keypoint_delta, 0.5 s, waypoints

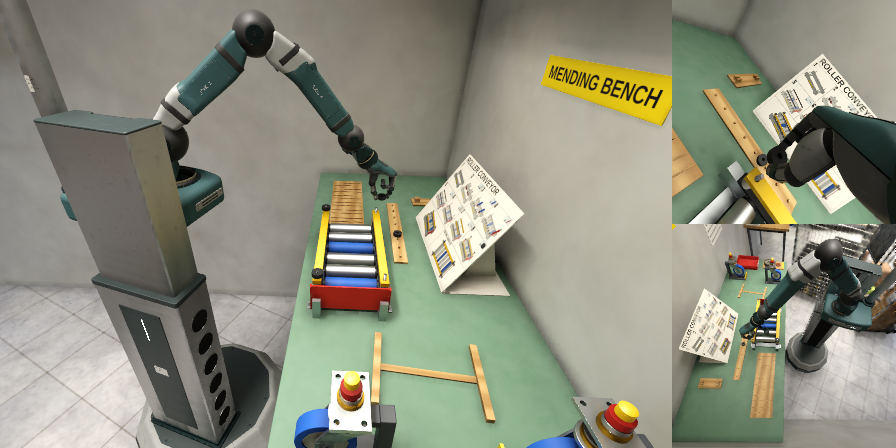R 165 493 1003, 4 100 1, 97 -4 24, 13, tips 15 26 124, 15 64 126, 7 44 64. Base. Camera 654, 1 52 86, 100 -2 0

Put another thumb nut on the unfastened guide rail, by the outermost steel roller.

R485517489510499504485500497t500509498i501492498m500501499
